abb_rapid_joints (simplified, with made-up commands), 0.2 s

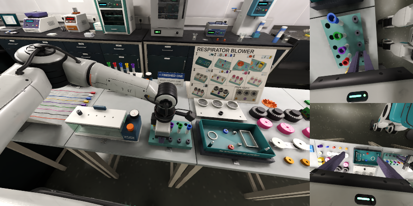R joints 165 69 -128 107 -57 115 -144, 320 -380 367, 0 0 -100, 0 100 0, 128. L joints 95 15 -107 104 -89 74 -1, 386 19 48, 0 1 -100, -100 -2 0, 17. Torso joints 395. Base. Head 9 46. Camera 150 13 516, 69 11 -71, 16 -99 0
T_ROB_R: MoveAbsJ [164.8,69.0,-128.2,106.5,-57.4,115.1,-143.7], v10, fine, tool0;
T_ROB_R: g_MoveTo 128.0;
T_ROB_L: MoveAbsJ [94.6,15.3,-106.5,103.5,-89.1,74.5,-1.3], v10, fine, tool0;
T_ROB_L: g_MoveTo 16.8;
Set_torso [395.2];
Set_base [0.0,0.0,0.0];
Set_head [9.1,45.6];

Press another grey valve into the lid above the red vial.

T_ROB_L: MoveAbsJ [96.2,15.9,-105.1,104.3,-87.3,76.0,-1.5], v100, fine, tool0;
T_ROB_L: g_MoveTo 9.6;
Set_base [0.1,-0.1,0.0];
